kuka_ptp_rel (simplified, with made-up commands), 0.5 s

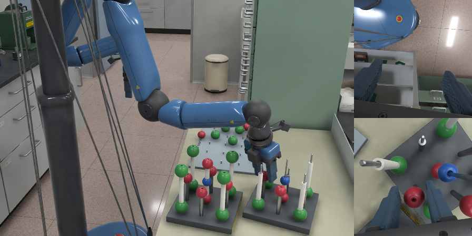R joints 44 12 91 15 -96 117, 450 -488 104, 26 11 -96, 37 -93 0, 41. L joints 0 -39 144 0 -105 -33, 196 216 148, 0 0 -100, 54 84 0, 94. Torso joints 785. Base. Camera -114 -1432 761, 27 87 -41, 96 -29 0

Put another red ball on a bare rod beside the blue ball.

R: PTP_REL {A1 -0.31, A2 0.89, A3 6.10, A4 0.25, A5 -6.66, A6 2.14}
L: PTP_REL {A1 0.12, A2 -0.03, A3 0.00, A4 0.01, A5 0.04, A6 -0.12}
